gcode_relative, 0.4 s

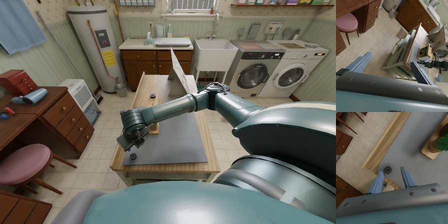R 415 -67 104, 30 8 -95, 27 -96 0, 47. L 355 413 347, 65 -41 -64, -23 -91 35, 110. Base. Head -32 44. Camera 99 -44 572, 61 -38 -70, -54 -84 0

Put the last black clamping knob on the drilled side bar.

T1 G91 G1 X-15.0 Y16.1 Z-30.5 A0.5 B-2.1 C9.1 S47.2
